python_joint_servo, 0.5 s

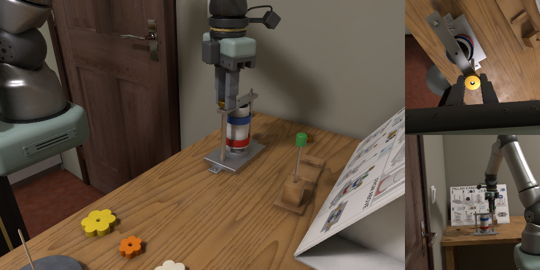R joints 53 25 -22 103 12 54 125, 207 -469 151, 1 0 -100, -43 -90 0, 25. Torso joints 514. Camera -245 -762 349, 70 55 -46, 61 -79 0
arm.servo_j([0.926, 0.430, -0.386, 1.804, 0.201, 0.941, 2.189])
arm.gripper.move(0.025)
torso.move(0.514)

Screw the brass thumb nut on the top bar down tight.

arm.servo_j([1.029, 0.418, -0.259, 1.797, 0.133, 0.944, 1.702])
arm.gripper.move(0.040)
